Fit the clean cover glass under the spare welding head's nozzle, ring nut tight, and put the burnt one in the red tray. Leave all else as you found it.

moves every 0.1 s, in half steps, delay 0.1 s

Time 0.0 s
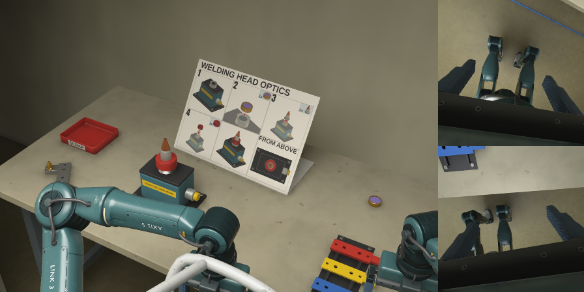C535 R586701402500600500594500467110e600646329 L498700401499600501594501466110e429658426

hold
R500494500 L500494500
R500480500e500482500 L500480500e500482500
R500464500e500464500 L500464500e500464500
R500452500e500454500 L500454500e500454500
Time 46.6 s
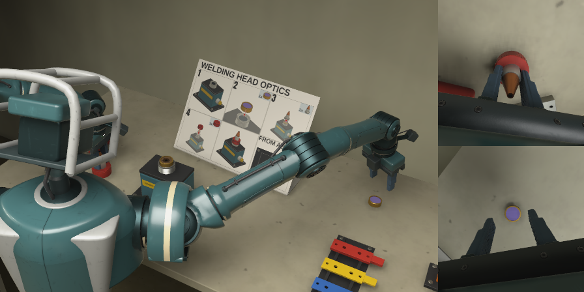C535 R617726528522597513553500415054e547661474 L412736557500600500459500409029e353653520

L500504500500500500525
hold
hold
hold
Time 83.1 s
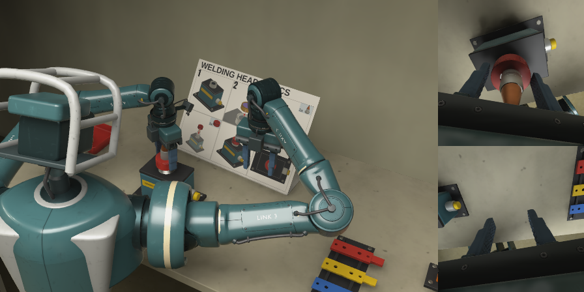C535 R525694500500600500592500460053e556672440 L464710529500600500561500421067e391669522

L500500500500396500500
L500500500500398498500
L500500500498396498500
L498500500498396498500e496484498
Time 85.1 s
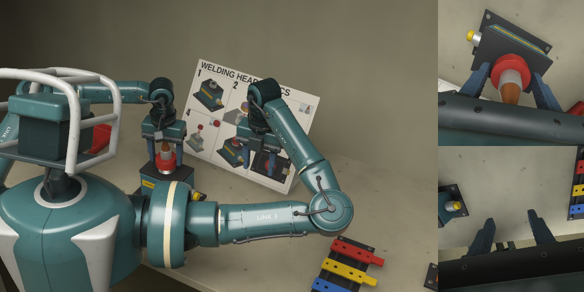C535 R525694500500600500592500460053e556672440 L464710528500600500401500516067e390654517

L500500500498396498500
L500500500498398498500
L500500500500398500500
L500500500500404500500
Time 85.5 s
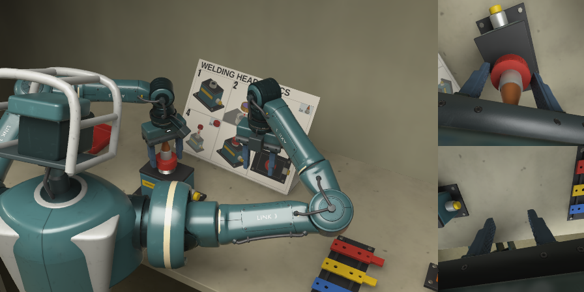C535 R525694500500600500592500460053e556672440 L464710528501600500419501442067e390650515

L500500500500440500500
L500500500500478500500
L500500500
hold
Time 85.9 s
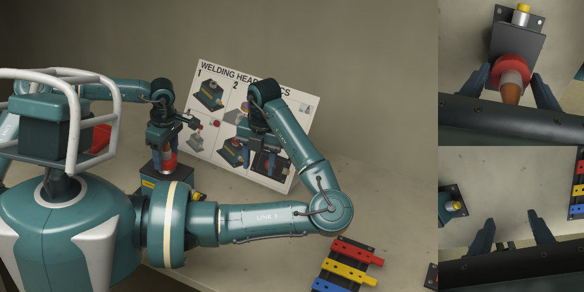C535 R525694500500600500592500460053e556672440 L464710528500600501454501411067e391647513

L500500500500502500460
L500500500500502500460
L500500500500510500460
L500500500500546500460
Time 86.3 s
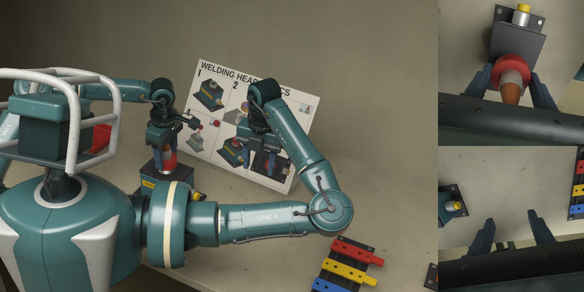C535 R525694500500600500592500460053e556672440 L464710529500600501451501413058e391648513

L498500498500582500490
L498500498500600502490
L500500500500604502490
L500500500500604502500
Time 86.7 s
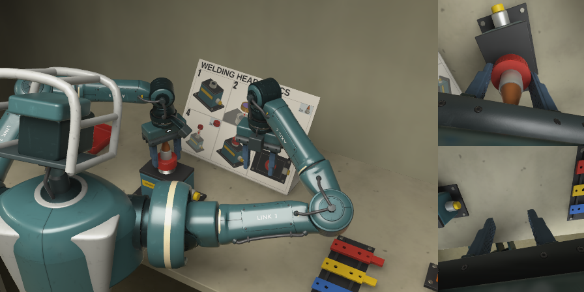C535 R525694500500600500592500460053e556672440 L464710529500600501411501455057e390651515

L500500500500604502500
L500500500500604502500
L500500500502604502500
L500500500502604502500
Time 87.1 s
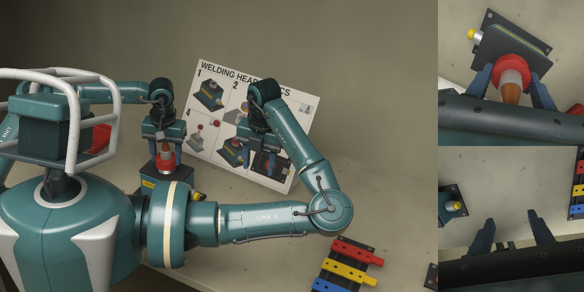C535 R525694500500600500592500460053e556672440 L464710529501600500405501531057e389655518

L500500500502604502500
L500500500502604502500
L500500500504604502500
L500500500504604502500
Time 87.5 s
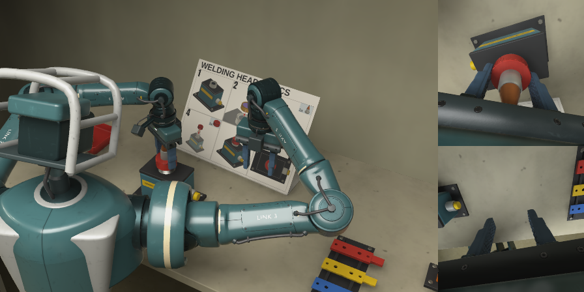C535 R525694500500600500592500460053e556672440 L464710529501600499455501589057e389659520

L500500500504604502500
L500500500504604500500
L500500500504604500500
L500500500504604500500
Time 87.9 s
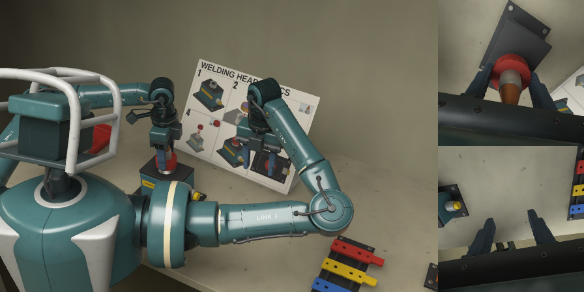C535 R525694500500600500592500460053e556672440 L464710529500600499540501592057e390663521

L500500500502604500500
L500500500502604498500
L500500500502604498500
L500500500502604498500
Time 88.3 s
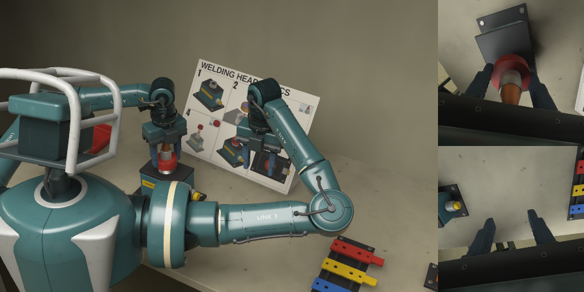C535 R525694500500600500592500460053e556672440 L464710529500600499593501537057e390666521

L500500500502602498500
L500500500502604498500
L500500500500604498500
L500500500500604500500
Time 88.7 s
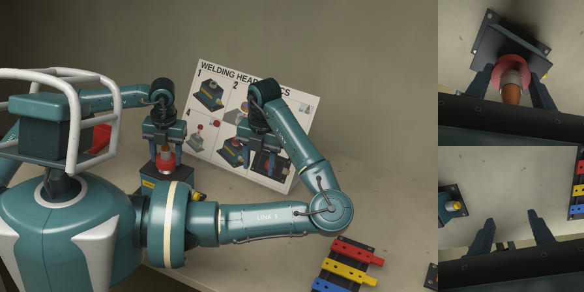C535 R525694500500600500592500460053e556672440 L464710529500600500595500470057e390667522

L500500500500604500500
L498500500500604500500
L498500500500598500500
L498500500500560500500
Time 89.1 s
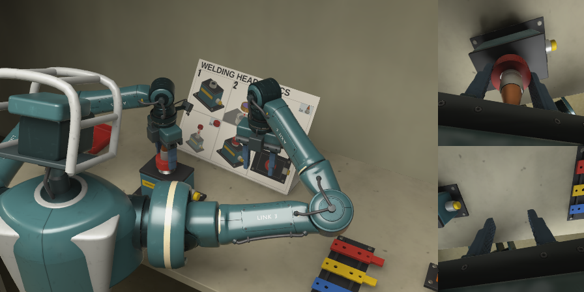C535 R525694500500600500592500460053e556672440 L464710529500600500547500412057e391669522

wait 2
L498500500500500500500
hold
L498500500500500500510
L498500500500498500500
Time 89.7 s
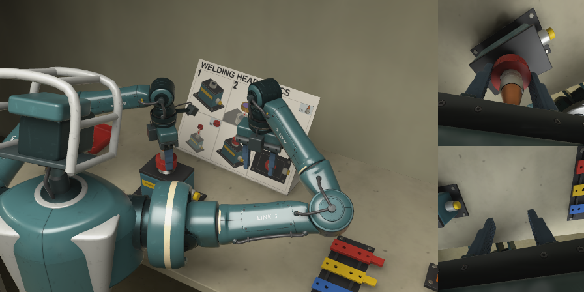C535 R525694500500600500592500460053e556672440 L464710529500600500530500405057e391670522

L498500500500490500500
L500500500500454500500
L502500500500416500500
L500500500500400500500
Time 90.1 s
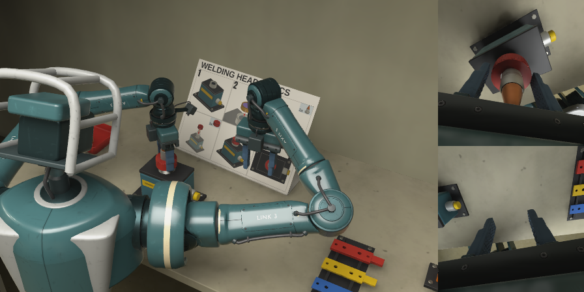C535 R525694500500600500592500460053e556672440 L464710529500600500544500410067e390670522

L500500500500398500500
L500500500500396498500
L500500500500396498500
L500500500498396500500
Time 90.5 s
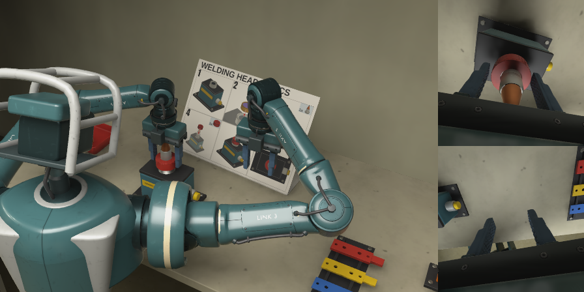C535 R525694500500600500592500460053e556672440 L464710529500600500594500466067e390668522

L500500500498396500500
L500500500500396500500e498484496
L500500500500396498500
L500500500500398498500
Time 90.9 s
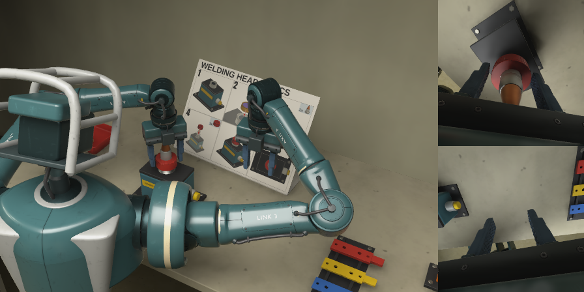C535 R525694500500600500592500460053e556672440 L464710529500600500591500542067e390666521

L500500500500398500500
L500500500498396500500
L500500500498396498500
L500498500500396498500
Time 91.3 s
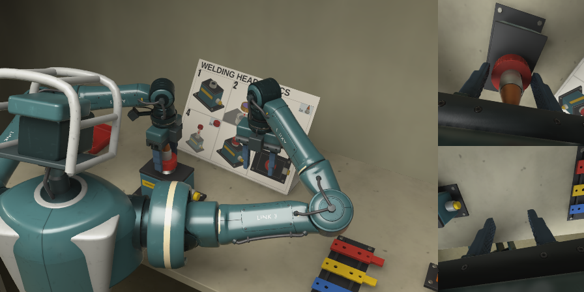C535 R525694500500600500592500460053e556672440 L464710529500600500535500594067e390663521

L500500500500396500500
L500500500500398500500
L500500500498398500500e501480492
L500500500500398498500
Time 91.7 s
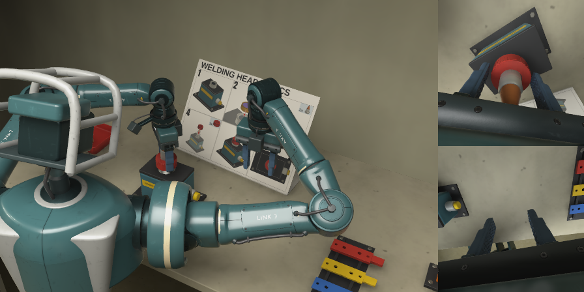C535 R525694500500600500592500460053e556672440 L464710529500600500459500591067e390660520

L500500498500396498500
L500500498498396500500
L500500500498396500500
L500498500500398500500
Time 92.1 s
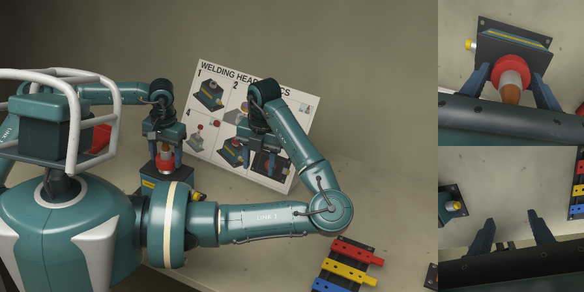C535 R525694500500600500592500460053e556672440 L464710528500600500407500536067e390656518

L500500500500398500500
L500500500500396500500
L500500500500396498500
L500500500498396498500
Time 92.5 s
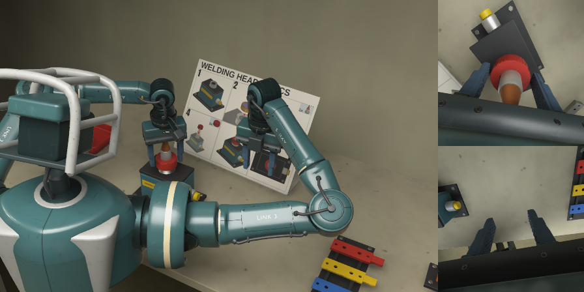C535 R525694500500600500592500460053e556672440 L464710528500600500408500460067e390652516

L500500500498404498500
L500500500500440500500
L500500500
L500500500500496500500
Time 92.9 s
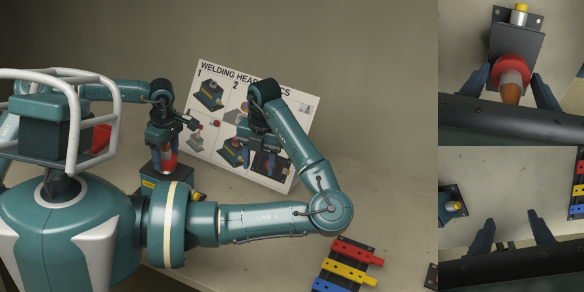C535 R525694500500600500592500460053e556672440 L464710528500600500451501413067e391648514

hold
hold
L500498500500502500460
L500500500500510500460
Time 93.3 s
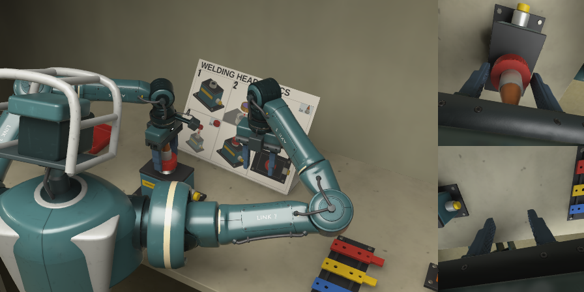C535 R525694500500600500592500460053e556672440 L464710528500600501453501412067e391648514

L500500500500548500460
L500500498500586502490
L500500498500604502490
L500500498500608502490
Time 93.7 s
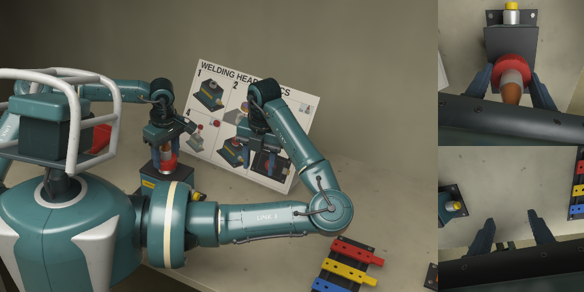C535 R525694500500600500592500460053e556672440 L464710529500600500426501433057e390650515

L500500498500610502500
L500500498500608502500
L500500498500608502500
L500500498502608502500
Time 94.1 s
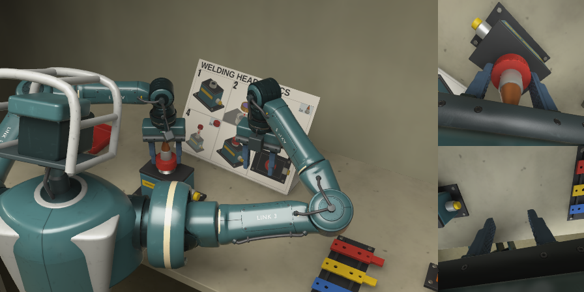C535 R525694500500600500592500460053e556672440 L464710529501600500400501507057e390655518

L500500500502608502500
L500500500502608502500
L500500500502608502500
L500500500502608502500
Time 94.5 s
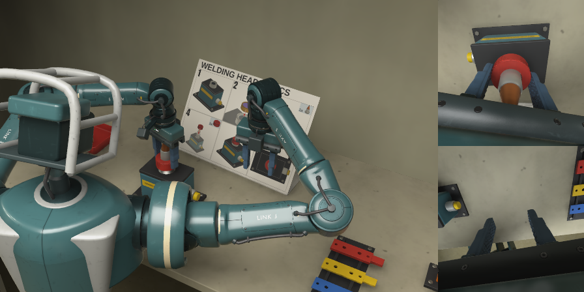C535 R525694500500600500592500460053e556672440 L464710529501600500437501577057e389659520

L500500500504608502500
L500500500504608502500
L500500500504608500500
L500500500504608500500
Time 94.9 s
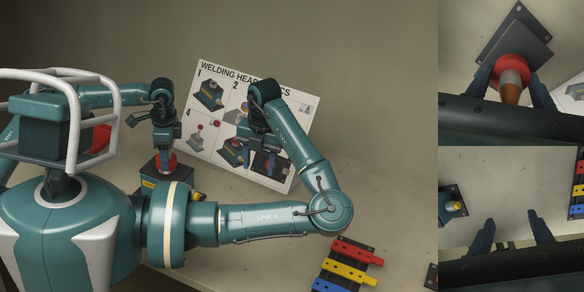C535 R525694500500600500592500460053e556672440 L464710529500600499523501597057e390664521

L500500500504608500500
L500500502502610500500
L500500502500612500500
L500502500500604500500
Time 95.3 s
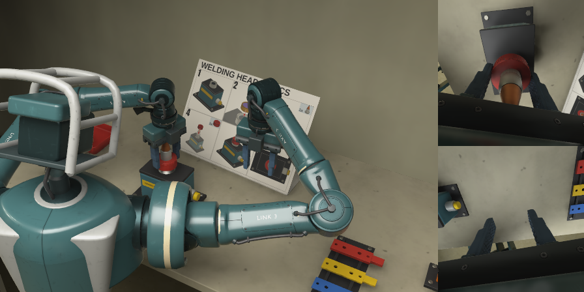C535 R525694500500600500592500460053e556672440 L464710529500600500586500551057e390666521

L500502500502568500500
hold
hold
hold
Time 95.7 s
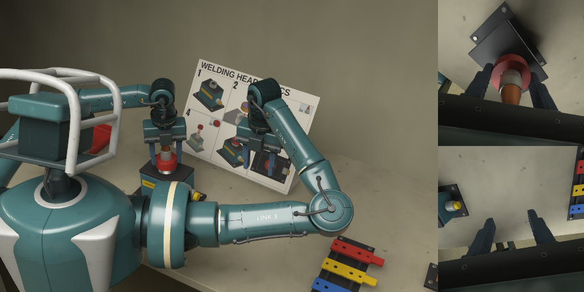C535 R525694500500600500592500460053e556672440 L464710529500600500599500516057e390667522

L500500500500504498528
hold
hold
hold
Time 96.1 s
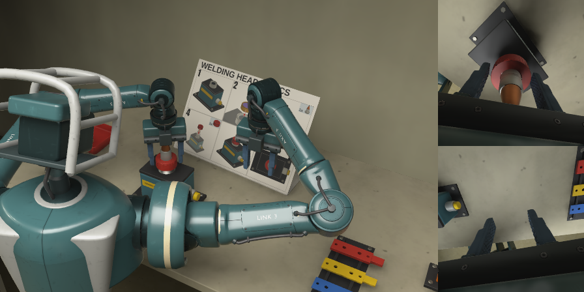C535 R525694500500600500592500460053e556672440 L464710529500600501599500515071e390667522

hold
hold
L500490500
L500476500
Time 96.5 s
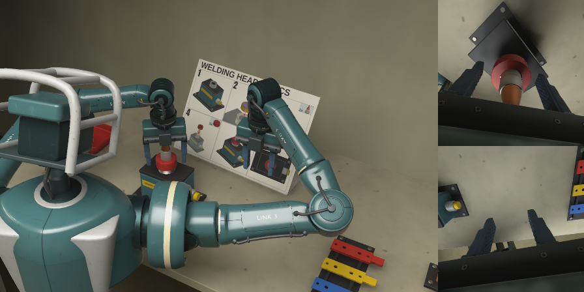C535 R525694500500600500592500460053e556672440 L464710529501600500599499515085e390667522

L500450500
L500424502e508446481
L494410496e502432474
L483414485e490438477
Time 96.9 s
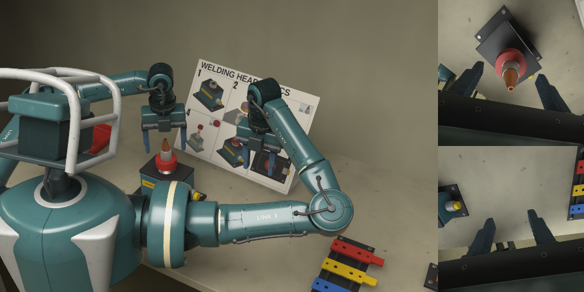C535 R525694500500600500592500460053e556672440 L464697529500600501599499515085e391660519

L464434471e465444485
L441458455e436456497
L426478442498500500500e421472506
L419486436
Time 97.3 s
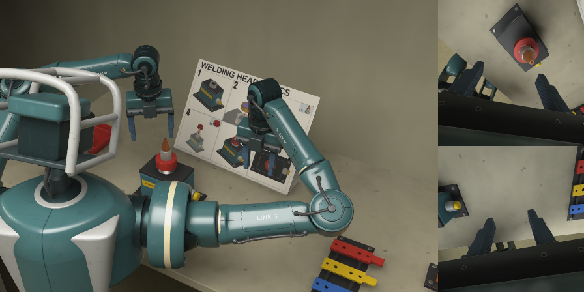C535 R525694500500600500592500460053e556672440 L454685521501600501599499514085e383648516

L424492440
L440496451
L462496469
L485498487
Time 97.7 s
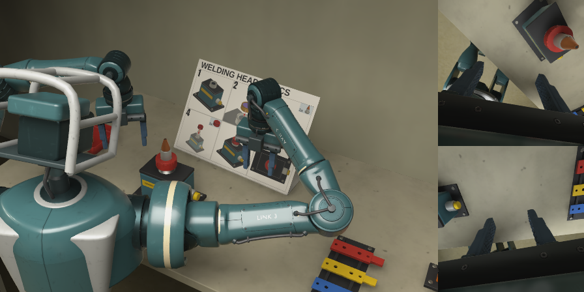C535 R525694500500600500592500460053e556672441 L440683510501600501599499514085e367645517

hold
L500502500
hold
hold
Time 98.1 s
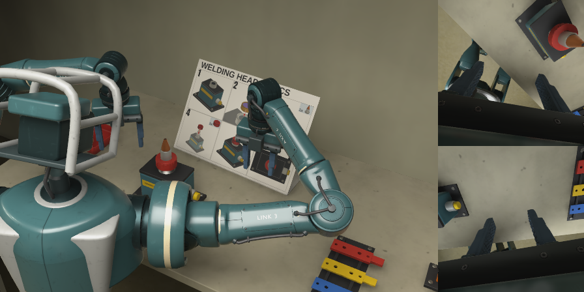C535 R525694500500600500592500460053e556672441 L439683509500600500599500514085e366645517

L500500500
hold
hold
hold
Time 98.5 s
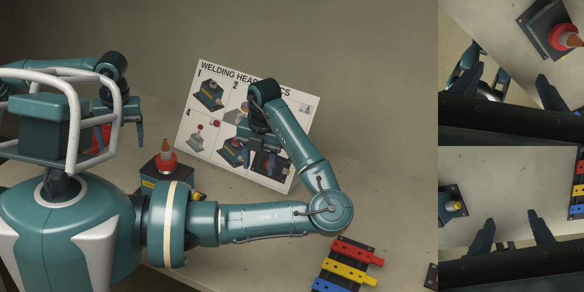C535 R525694500500600500592500460053e556672441 L439683509500600500599500514085e366645517

hold
hold
hold
hold
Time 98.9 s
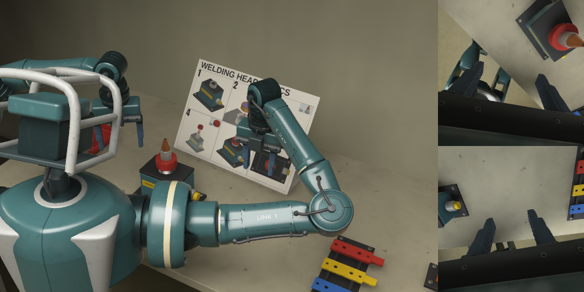C535 R525694500500600500592500460053e556672441 L439683509500600500599500514085e366645517

done
